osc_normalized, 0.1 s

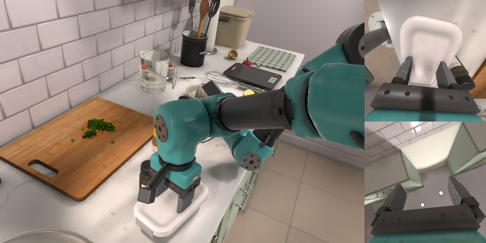R 694 -89 206, 69 18 70, -26 97 1, 94. L 619 177 89, -1 -1 -100, 99 -15 -1, 56. Camera 415 563 566, 39 -74 -54, -85 -51 10

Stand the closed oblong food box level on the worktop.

[0.000, 0.000, 0.000, 0.000, 0.000, 0.000, -1.00, 0.001, 0.004, -0.024, 0.000, 0.000, 0.000, -0.23]
